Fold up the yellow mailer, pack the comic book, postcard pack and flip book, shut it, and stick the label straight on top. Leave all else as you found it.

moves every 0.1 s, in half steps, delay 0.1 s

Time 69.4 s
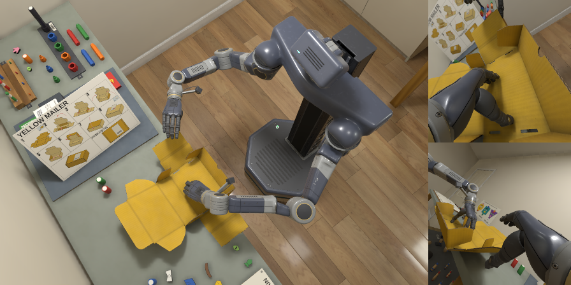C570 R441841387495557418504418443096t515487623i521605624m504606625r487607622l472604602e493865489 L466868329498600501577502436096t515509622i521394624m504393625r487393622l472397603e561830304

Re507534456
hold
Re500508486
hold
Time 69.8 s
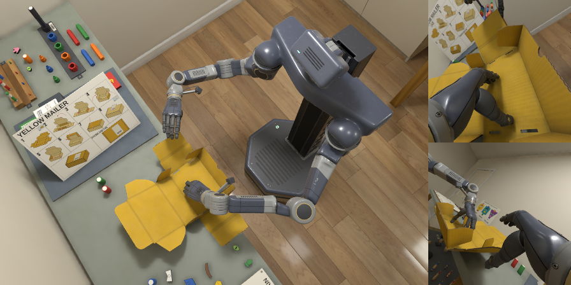C570 R441841387495557418504418443096t515487623i521605624m504606625r487607622l472604602e494871481 L466868329498600501577502436096t515509622i521394624m504393625r487393622l472397603e561830304

hold
Lt500499500m499504501
hold
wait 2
R508502510 Lm500504502
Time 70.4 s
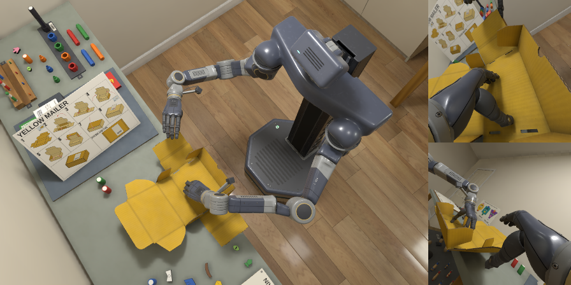C570 R441841387494557418504418442096t515487623i521605624m504606625r487607622l472604602e494872481 L466868329498600501577502436096t515509622i521394624m504394625r487393622l472397603e561830304

R518502520
R524496526504502500500
R524484524510506500500
R520464514520512498500
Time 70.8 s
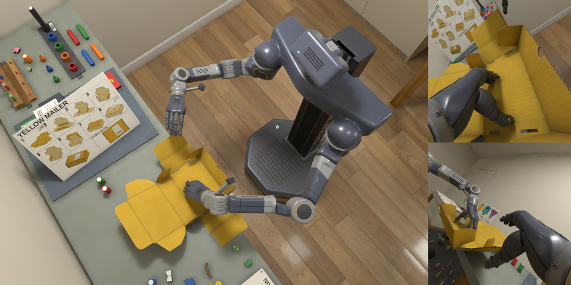C570 R445841392493559420504420441096t515487623i521605624m504606625r487607622l472604602e498873482 L466868329498600501577502436096t515509622i521394624m504393625r487393622l472397603e561830304

R514446502528516498500e461436549
R512442492530520496500
R514448486530522496500
R518464480530522494500
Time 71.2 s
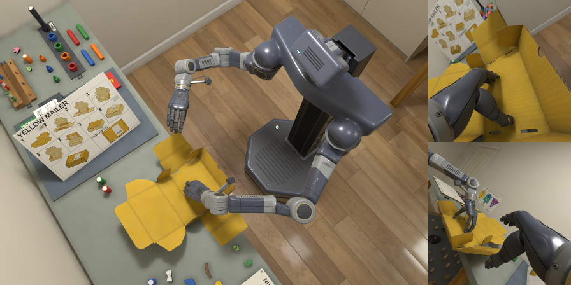C570 R448830392486574434493433426096t515487623i521605624m504606625r487607622l472604602e491861491 L466868329497600501577502436096t515509622i521394624m504393625r487393622l472397603e561830304

R520482472528524492500
R523496464526526490500
R527504460524526490500
R529512456522528488500e454416473
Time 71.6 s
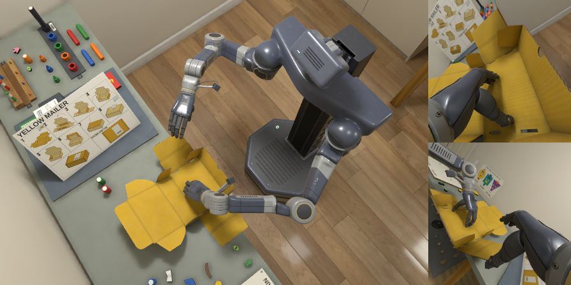C570 R452828387481587455475451416096t515487623i521605624m504606625r487607622l472604602e481842495 L466868329497600501577502436096t515509622i521394624m504393625r487393622l472397603e561830304

R531520454522530488500e453416459
R531524452522530488500
R529526452522528488500
R529530452520530488500
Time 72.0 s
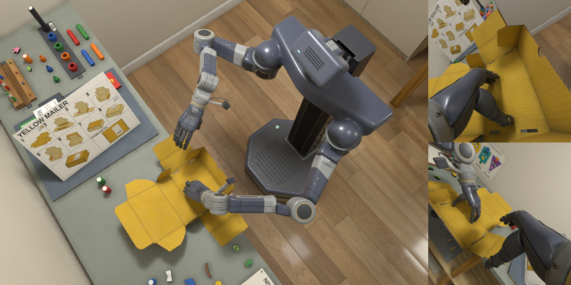C570 R458833377481595475453469417096t515487623i521605624m504606625r487607622l472604602e470824486 L466868329497600501577502436096t515509622i521394624m504393625r487393622l472397603e561830304

R529534452520530488500
R531542452518530486500e477456400
R531552452516532486500
R531560454512532486500
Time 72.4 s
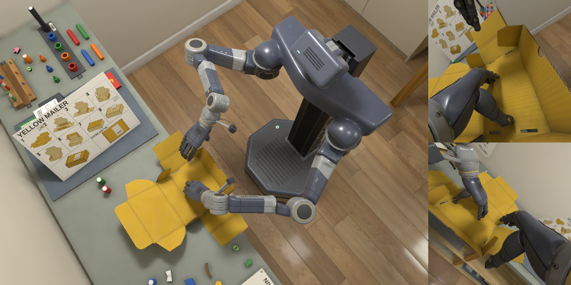C570 R465841367487599492433486427096t515487623i521605624m504606625r487607622l472604602e463813466 L466868329497600501577502436096t516509622i521394624m504393625r487393622l472397603e561830304

R527566458510528488500 Lm500505501
R511566466506520492500
R496560474504510496500e500522470
R484552480e500520486
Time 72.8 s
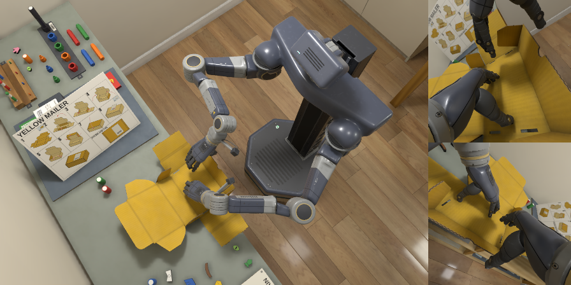C570 R469855359494600500420496440096t515487623i521605624m504606625r487607622l472604602e462814448 L466868329498600501577502436096t516509622i521394624m504393625r487393622l472397603e561830304

R478542482e498518494 Lm500505502
R476534482
R476532482t500504502
R484528488t500504502
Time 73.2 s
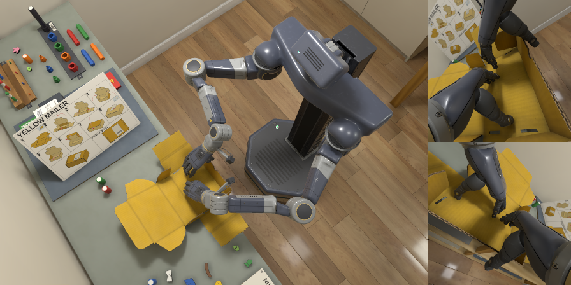C570 R464864355495600501420497440096t515485622i521605624m504606625r487607622l472604602e462818445 L466868329498600501577502436096t515509622i521394624m504393625r487393622l472397603e561830304

R494524496t500504502
R498522500
R500520500t501503501 L504516500
R500516502 L504510500m500506502
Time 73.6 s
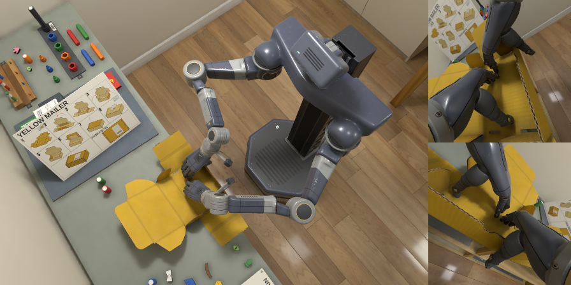C570 R463868354495600501420496440096t515488623i521605624m504606625r487607622l472604602e462821445 L466868329498600501577502436096t515509622i521394624m504393625r487393622l472397603e561830304

L504496498
Rt501500500 L502466498t500501501
R498514502502502498500t500499500 L502434498t500503501m501505501
L504408496t500503501m500497499e490448500
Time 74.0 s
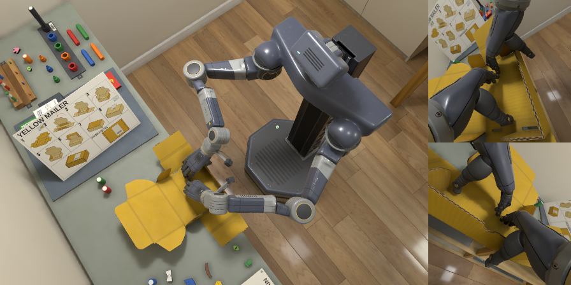C570 R463869354494600500420495440096t516489624i521605624m504606625r487607622l472604602e462822445 L466863329499600500577500436096t515509623i521394624m504398627r487393622l472397603e560829304

R500514502t499500500m501501501 L504402492502498498500m500495498e494440500
L502418486510492498500t500501500
L500444480518486496500
L498468472524480494500m500499500
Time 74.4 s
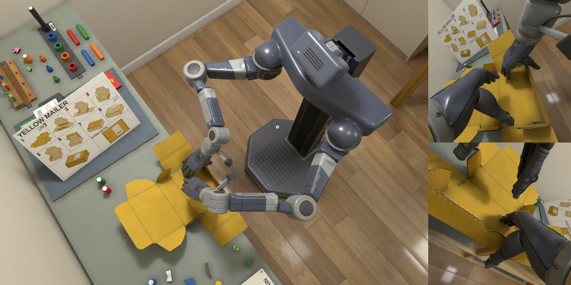C570 R463869354494600499420495441096t515488623i521605624m504606625r487607622l472604602e462822445 L467845327501600505579502439096t515512623i521394624m504394625r487393622l472397603e559818304

L496482470528478494500
Rm500502500 L496490468530478494500
L496492468530476494500
Rt499500500 L496494470528476494500
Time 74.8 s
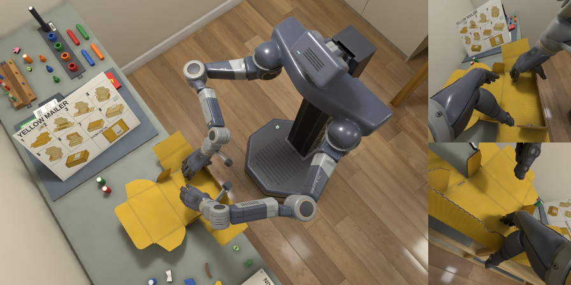C570 R463869354494600499420495441096t515488623i521605624m504606625r487607622l472604602e462822445 L466841321503597526588510454096t515512623i521394624m504393625r487393622l472397603e558818304

L498496470528476494500
L498498470528476494500
Rt501500500m501502500 L498498470530476494500
L498498470530476494500
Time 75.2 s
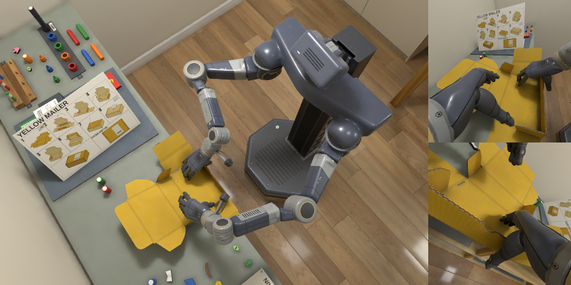C570 R463869354494600499420495441096t514488623i521605624m504606625r487607622l472604602e462822445 L466839316502590544595512471096t515512623i521394624m504393625r487393622l472397603e559821304

L498498470528476494500
Rm501503500 L498498472528476494500e512506496
L498500472528476494500
L498500470528476494500
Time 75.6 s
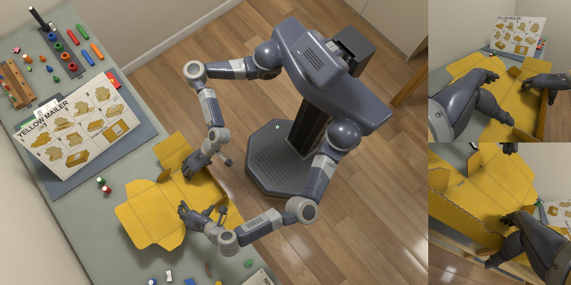C570 R463869354494600500419495441096t515487623i521605624m504606625r487607622l472604602e462822445 L465838309495576564599511494096t515512623i521394624m504393625r487393622l472397603e561823303

L500500472530476496500
Rm500502501 L500504474530476496500
R500512502t499501500 L500506474530476494500
L500508476528476494500
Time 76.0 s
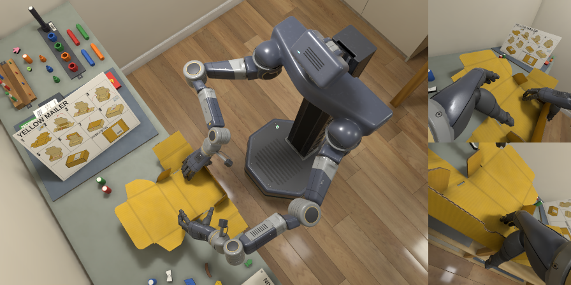C570 R463869354494600499419495441096t515487623i521605624m504607625r487607622l472604602e462822445 L464838304485561578599506515096t515512623i521394624m504393625r487393622l472397603e564827302

L500510478528476494500
L500510476530476494500
Rt500501500 L500510476530476494500
Rm500502500 L502512478528476494500
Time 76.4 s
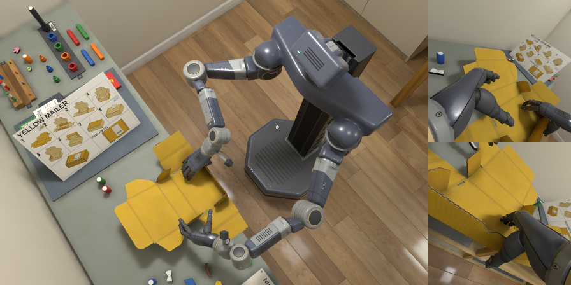C570 R463869354493600499419494441096t515488623i521605624m504607625r487607622l472604602e462822445 L463839298473543586594495533096t515512623i521394624m504393625r487393622l472397603e568832301

Rt501501500 L502512480528476494500
Rt501501500 L500512478530476494500
Rt501501500 L500512480530476494500e524520498
Rt501502500 L502512480528476494500
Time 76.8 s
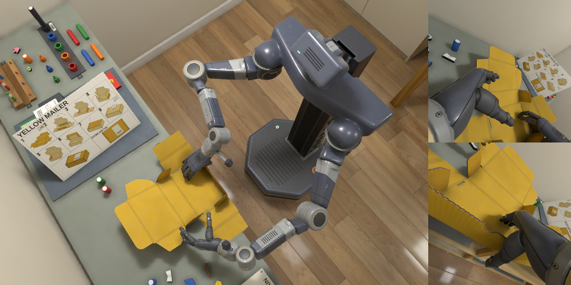C570 R463869354493600499419494441096t515490623i521605624m504607625r487607622l472604602e462822445 L463841293458526587587482547096t515512623i521394624m504393625r487393622l472397603e573838300

L502512482528478496500
Rt500502501m500501501 L502512484524482496500
Rt500502501 L500510490518486496500
L500506494
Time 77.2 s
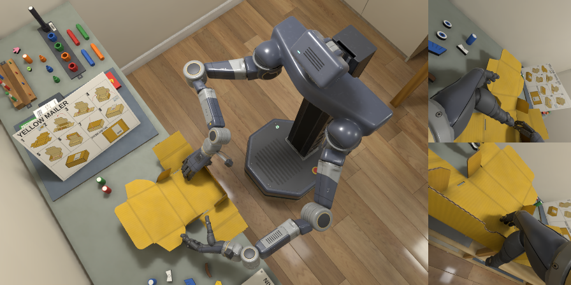C570 R463869354493600499419494441096t516491623i521605624m504607625r487607622l472604602e462822445 L463843289446511583578469555096t515512623i521394624m504393625r487393622l472397603e578843300

L498502500502496500500
hold
Rt500499500 L500500502
hold
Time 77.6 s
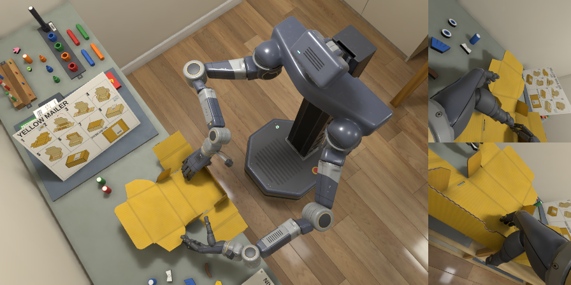C570 R463869354493600499420494441096t516493624i521605624m504607625r487607622l472604602e462822445 L463844289443509582576467556096t515512623i521394624m504393625r487393622l472397603e579844300

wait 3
Li499500500m500504500r500501500
Li497500500m500524497r500515501l500503501
Rm500500501 Li495500500m501551480r501549490l503530506
Li495500500m502556456r502562465l506557491
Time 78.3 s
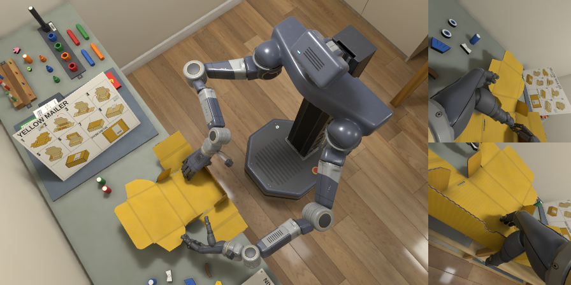C570 R463869354493600499420494441096t516491624i521605624m504607625r487607622l472604602e462822445 L463843289444509582576467556096t515512623i520394624m504408624r487401623l473400605e579844300

Lm502537456r502550449l506559463
Lm501514472r502521457l504534452
Lm501503491l501508465
Lm500501494l500500488
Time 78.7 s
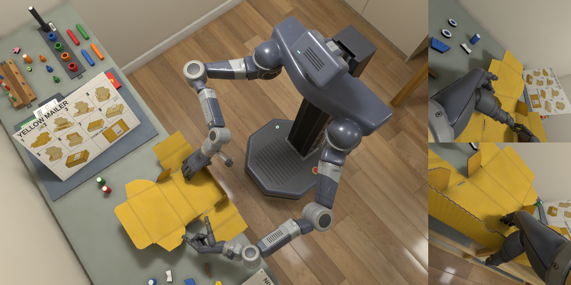C570 R463869354493600499420494441096t516491624i521605624m504607625r487607622l472604602e462822445 L463843289444509582576467556071t515512623i516396624m506456579r490460573l479463568e579844300

Lr500500498l501500498
Lm500500497r500499497l501500498
Ll501500498
Lr500500498
Lr500500499l500499499
Lr500500499l500499499
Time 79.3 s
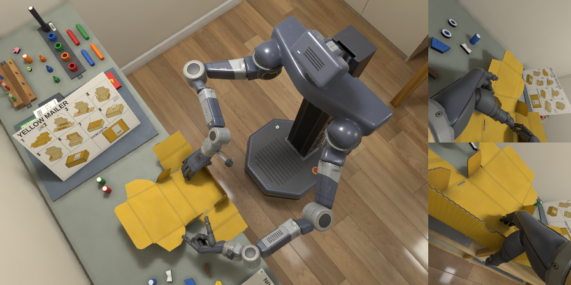C570 R463869354493600499420494441096t516491624i521605624m504607625r487607622l472604602e462822445 L463843289444509582576467556071t515512623i516396624m506456575r490460567l479461560e579844300

Lr500500499
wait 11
Rm500499501
L500502502500500498500t500499500i499501500
Rt499501499m500499500 L498504504502500496500t500494502i499506502m500500499r500500499l500500499
L494504504504500496500t500496501i500502500m500500499r499500500l500500501
L494506506504500496500t500497501m500500499r499500500l500500501
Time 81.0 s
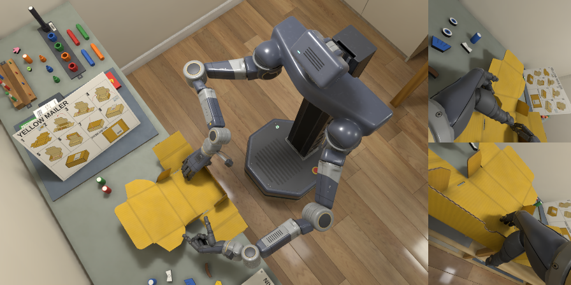C570 R463869354493600499420494441096t515492623i521605624m504607625r487607622l472604602e462822445 L462844289444510582575465556066t515510624i515400626m506456574r490460566l479461559e579844300

Rt500501501 L494506508504500496500t500497501i500500499m500500501r500500501l500500501
L494506508504500496500t500492502i500506502m500500499r500500499l500500499
Rt501501501 L494506506504500494500t500495500i500505501m500500501r501500500l501500500
Rm501499502 L494508506504500494500t500498499i500503500
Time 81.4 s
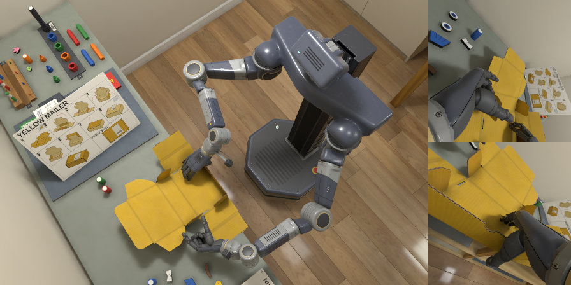C570 R463869354493600499420494441096t515492623i521605624m504607624r487607622l472604602e462822445 L461846290444509582574461555059t515504625i515402626m506456574r490460566l479461559e578844300

L494508506504500496500t500500499i500500499m500500501
Rt500500499m501498502 L494508508504500496500t500498499i500496498
L494506508504500494500t500495500i500501498
L492506508504500494500i500502498
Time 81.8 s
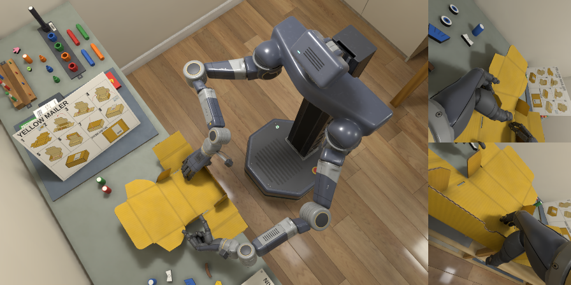C570 R463869354493600499419494441096t516493623i521605624m504607625r487607622l472604602e462822445 L460847292444508583573457553054t515501624i515407627m506457574r491460566l479461560e577843300

Rt500499500m500499501 L492506506504500496500t500495500
L494508506504500496500t500496500i500497499
L494506508504500494500t500486500i500507501m500500498r500500498l500500498
L494506508502500494500t500496500i500505500m500500499r499500500l499500500
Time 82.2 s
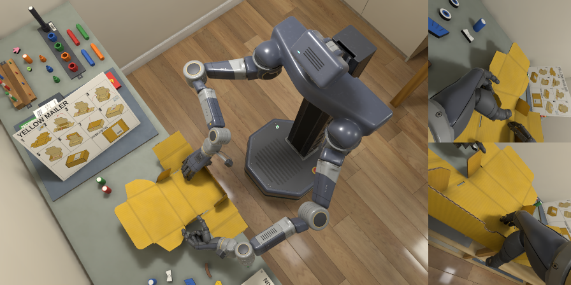C570 R463869354493600499419494441096t516491623i521605624m504606625r487607622l472604602e462822445 L458849293445508583571452552048t515496624i515408625m506457574r491460566l479461560e575843301

L492506510504500494500t500497500i500504500m500500501
L486510514506500494500i500501499m500500501r500500501l500500501
L484510518506500492500t500498500
L484510518506500492500t500501500i499500500
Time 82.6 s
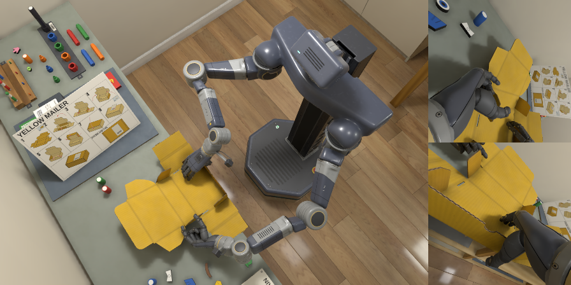C570 R463869354493600499419494441096t516492623i521605624m504606625r487607622l472604602e462822445 L456850295445508583569447550040t515491625i515414625m506457574r490460566l478461560e573842301

L490508518508500492500t500501500i500501500e494490500
L504508518510500488500
L516506516508498488500
L524502520500500498500i500501500
